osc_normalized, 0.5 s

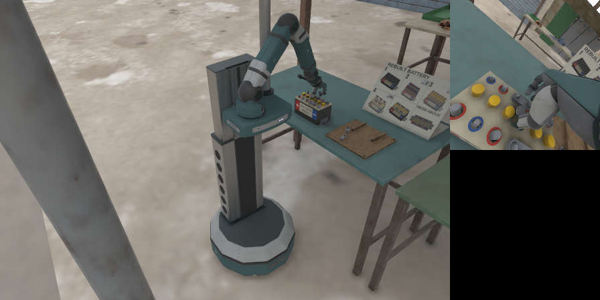R -36 538 951, -9 -1 -100, -2 100 -1, 19, tips 18 22 106, 17 69 108, 6 44 74. Base. Camera 1183 -741 1919, -71 36 -61, 51 85 -9

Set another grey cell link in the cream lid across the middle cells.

[0.285, -0.031, 0.204, 0.072, -0.023, -0.100, -0.19, -0.033, -0.172, 0.108, -0.013, 0.129, 0.112, 0.000, 0.000, 0.000, 0.000, 0.000, 0.000]
